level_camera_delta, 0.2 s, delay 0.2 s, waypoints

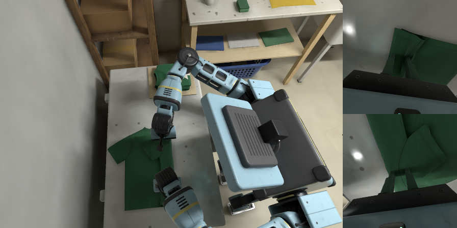R -60 1068 427, 1 100 0, -100 1 -9, 28. L -40 1069 198, 0 100 0, -100 0 -9, 28. Base. Camera 1940, -2 88 48, 100 3 0

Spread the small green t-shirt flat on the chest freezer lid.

R500507500500498499500 L500506500500500500500 B499500500
